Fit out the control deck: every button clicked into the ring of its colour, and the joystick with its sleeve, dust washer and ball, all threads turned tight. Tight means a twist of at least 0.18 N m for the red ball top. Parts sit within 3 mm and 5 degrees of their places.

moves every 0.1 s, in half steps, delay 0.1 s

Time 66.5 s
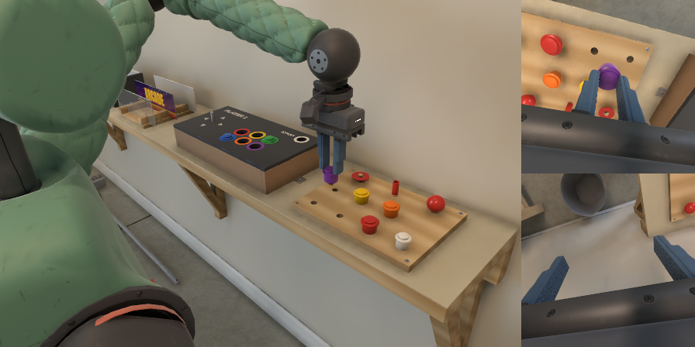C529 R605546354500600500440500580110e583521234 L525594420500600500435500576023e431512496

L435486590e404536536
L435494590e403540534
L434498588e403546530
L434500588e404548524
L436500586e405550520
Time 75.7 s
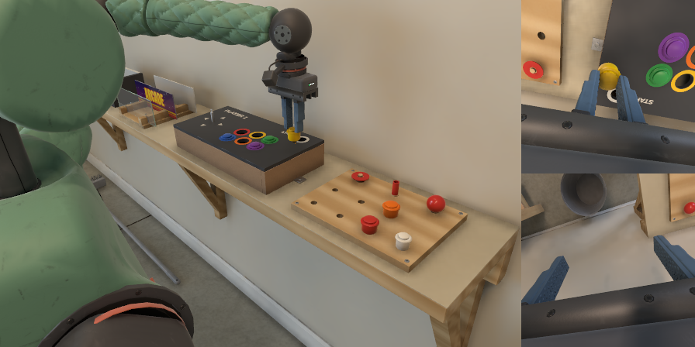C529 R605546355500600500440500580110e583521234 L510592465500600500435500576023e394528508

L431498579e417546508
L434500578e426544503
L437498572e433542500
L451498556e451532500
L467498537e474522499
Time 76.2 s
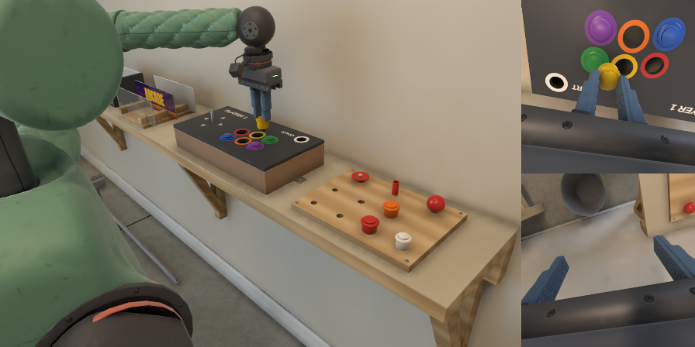C529 R605546355500600500440500580110e583521234 L492592485500600500435500576023e369540510

L485498518e494508501
hold
hold
hold
L498496498
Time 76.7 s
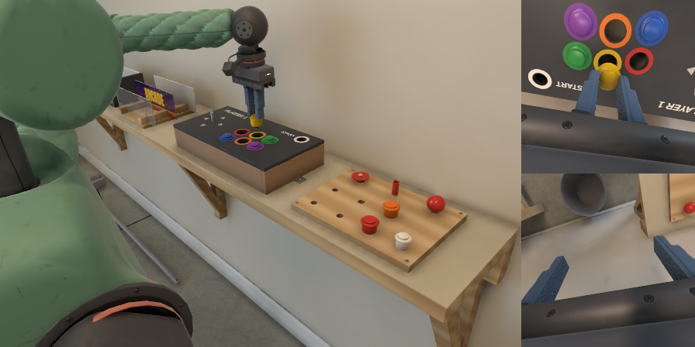C529 R605546355500600500440500580110e583521234 L489592489500600500434500576023e364543509

hold
L499496496
hold
hold
L498496498
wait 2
L500510498
L500524498
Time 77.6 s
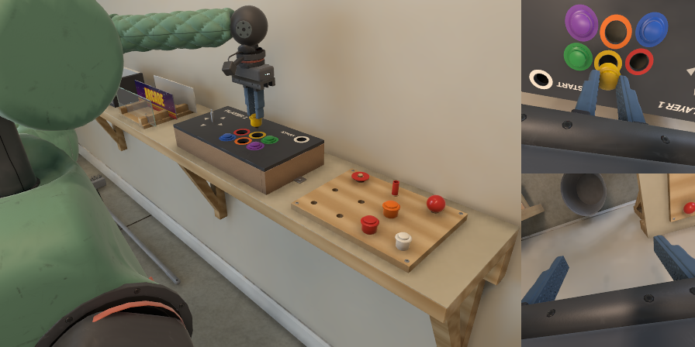C529 R605546355500600500440500580110e583521234 L489592489500600500435500576023e364543509

L498532498
L498530500
L498526500
L498522498
L498520498
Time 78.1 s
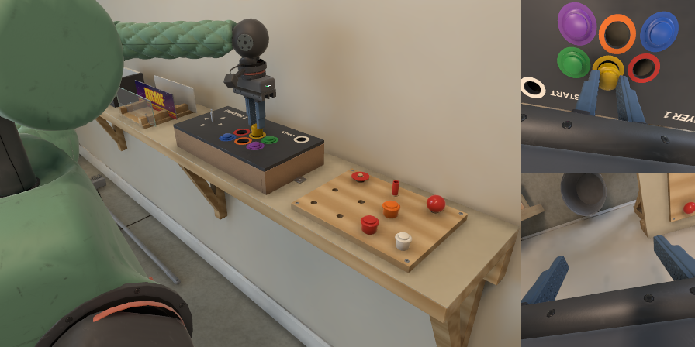C529 R605546355500600500440500580110e583521234 L489600489500600500434500576023e365546510

L498520498
L498520498e510498502
L498520498
L498524498
L498532498
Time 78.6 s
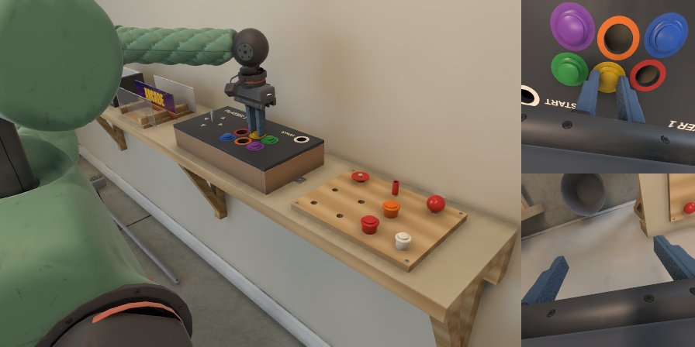C529 R604546355500600500440500580110e583521234 L489604489501600501434500576023e364547510

L498534498
L498532498
L498520498
L498508498
L498500498
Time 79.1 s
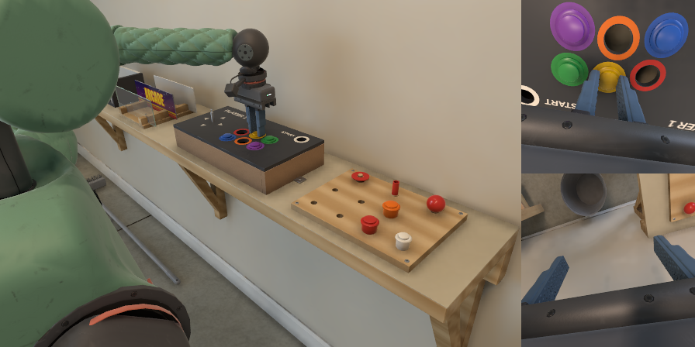C529 R605546355500600500440500580110e583521235 L489604489500600501434499576023e365547510

L498494498
L498492498
hold
hold
hold
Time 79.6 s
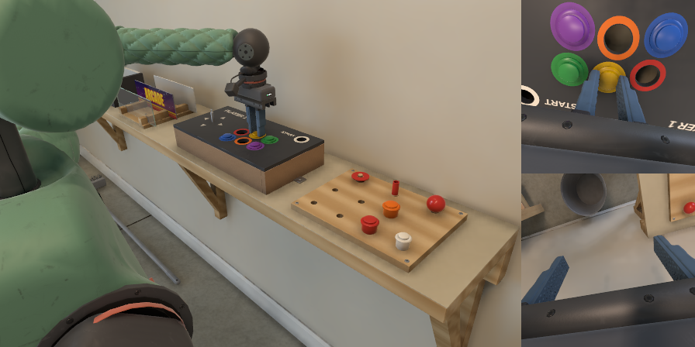C529 R605546355500600500440500580110e583521234 L489604489500600500435500576023e365548510

L498492498500500500510
L498492498500500500507
hold
hold
L500496498
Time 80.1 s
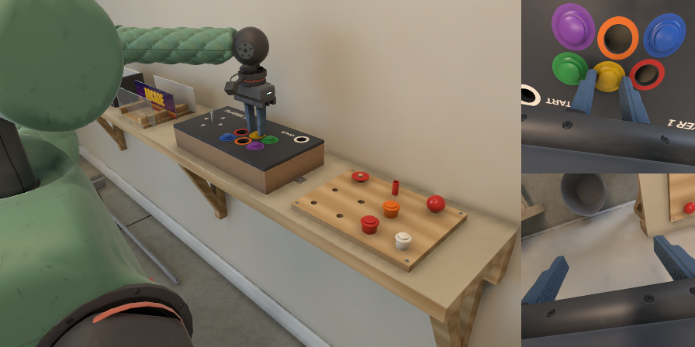C529 R605546355500600500440500580110e583521234 L489604489500600500435500576030e365547510

L506482491
L512468478
L527464450e549458500
L542472422e571446500
L554482404e589446501
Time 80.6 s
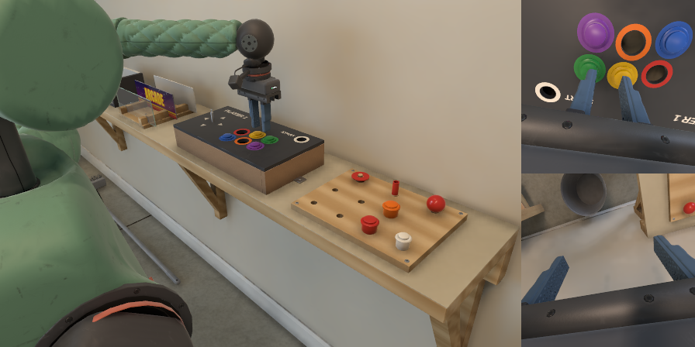C529 R604546355500600500440500580110e583521234 L494598482500600500435500576030e369543510

L557494398e597454501
L558500399e604452496
L557502398e609454491
L554500400e608458489
L554500400e613460483
